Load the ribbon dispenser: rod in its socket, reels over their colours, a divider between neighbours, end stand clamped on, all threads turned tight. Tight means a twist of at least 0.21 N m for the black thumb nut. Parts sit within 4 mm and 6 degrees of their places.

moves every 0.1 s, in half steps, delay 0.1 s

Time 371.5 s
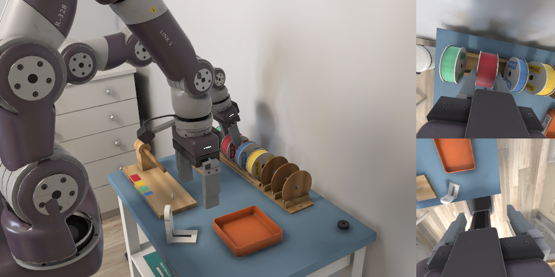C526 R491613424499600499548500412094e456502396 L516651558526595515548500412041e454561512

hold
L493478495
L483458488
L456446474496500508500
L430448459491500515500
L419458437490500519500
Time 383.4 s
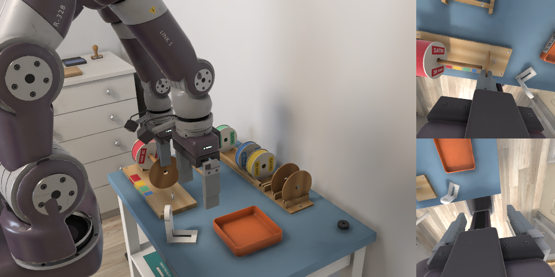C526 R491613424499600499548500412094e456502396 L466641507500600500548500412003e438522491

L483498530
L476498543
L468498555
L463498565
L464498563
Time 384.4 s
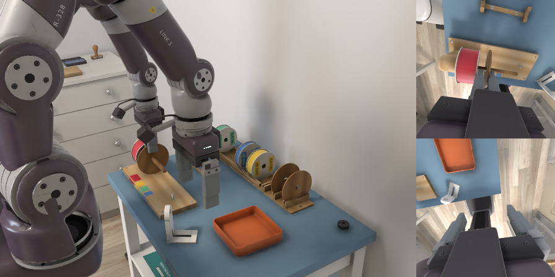C526 R491613424499600499548500412094e456502396 L454641529500600500548500412013e430523503

hold
hold
hold
L510482502
L523464509502500499503
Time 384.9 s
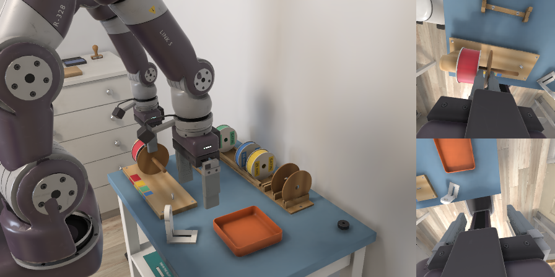C526 R491613424499600499548500412094e456502396 L454641529500600500548500412013e430523503

L546450514
L566450513502500496506
L589472501504500492500
L605498491507500489507
L611512486507500486500
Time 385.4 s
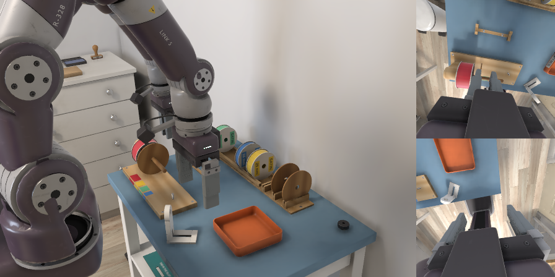C526 R491613424500600499548500412094e456502396 L471632531504600502548500412029e433521500

L613514487507500486507
L613514487507500486500
L612512485507500486507
L612514485507500484500
L612514485507500484507
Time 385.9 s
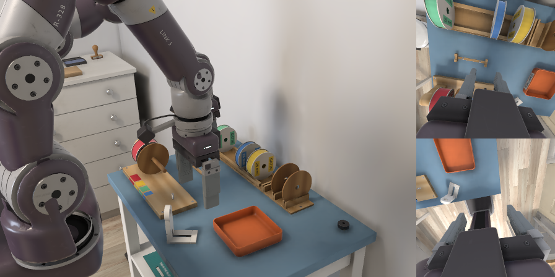C526 R491613424500600499548500412094e456502396 L500635528514599509549501413042e447531497

L612514485506500485500
L606512487507500486503
L590510490507500486500
L568508491505502491500
L537502495504502492500
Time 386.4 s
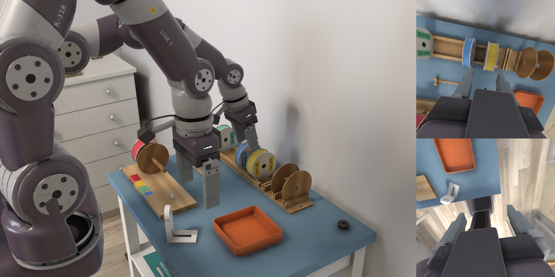C526 R492613424500600499548500412094e456502396 L527639526524596514549501413052e458545494

L513500497502500496500
hold
hold
hold
hold
hold
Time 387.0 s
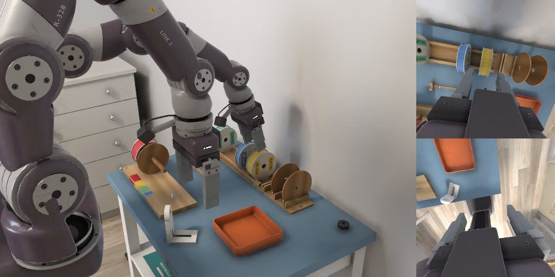C526 R491613424499600499548500412094e456502396 L530639525526596515548501413052e460548493

L501512504
L505528506500500497497
L509540508
L511542507
L509538505
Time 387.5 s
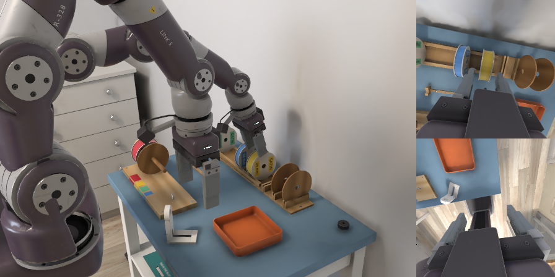C526 R491613424499600499548500412094e456502396 L532645527526595515549500413049e462553494

L507530505
L503516503
L500504500
L499498498
L497498497500500500460
